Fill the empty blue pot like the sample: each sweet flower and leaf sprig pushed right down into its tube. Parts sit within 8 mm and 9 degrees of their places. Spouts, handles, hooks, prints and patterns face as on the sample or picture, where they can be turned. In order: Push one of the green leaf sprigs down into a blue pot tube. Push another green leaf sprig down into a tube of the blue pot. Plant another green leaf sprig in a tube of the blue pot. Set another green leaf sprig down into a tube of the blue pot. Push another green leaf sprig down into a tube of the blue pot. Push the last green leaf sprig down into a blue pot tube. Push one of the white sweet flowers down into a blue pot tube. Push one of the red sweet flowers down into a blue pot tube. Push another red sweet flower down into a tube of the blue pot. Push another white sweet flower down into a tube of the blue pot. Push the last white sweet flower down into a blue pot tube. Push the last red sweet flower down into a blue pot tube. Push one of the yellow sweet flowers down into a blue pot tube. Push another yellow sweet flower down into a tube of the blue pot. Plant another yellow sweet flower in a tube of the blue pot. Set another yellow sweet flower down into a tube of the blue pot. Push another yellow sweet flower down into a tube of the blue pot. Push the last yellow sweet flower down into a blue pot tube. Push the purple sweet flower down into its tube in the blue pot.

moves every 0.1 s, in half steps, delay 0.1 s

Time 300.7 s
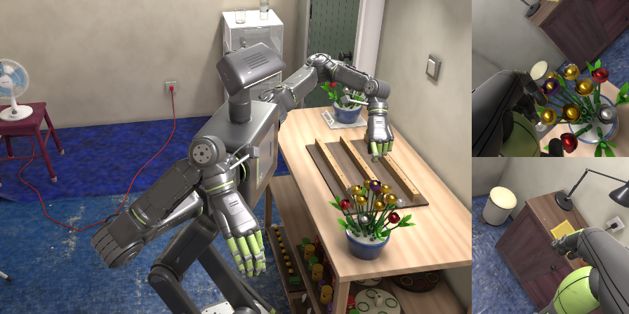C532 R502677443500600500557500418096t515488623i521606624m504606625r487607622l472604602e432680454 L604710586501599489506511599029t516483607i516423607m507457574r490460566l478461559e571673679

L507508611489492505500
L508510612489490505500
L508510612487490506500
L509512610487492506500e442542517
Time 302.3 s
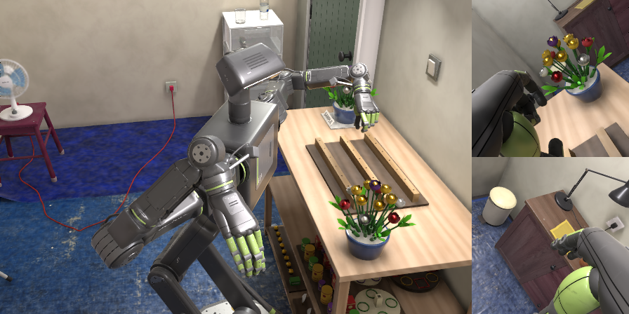C532 R502677443500600500557500418096t515488623i521606624m504606625r487607622l472604602e433681454 L607715636498596471492529595029t516483607i516423607m507457574r490460566l478461560e541693693

hold
hold
hold
hold
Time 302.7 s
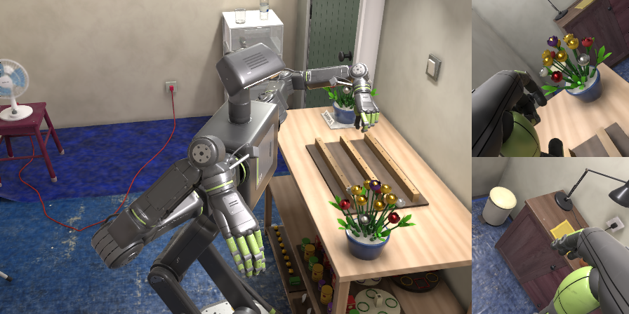C532 R502677443500600500557500418096t515488623i521606624m504606625r487607622l472604602e433681454 L607715636498596471492529595029t516483607i516423607m507457574r490460566l478461560e541693693

done
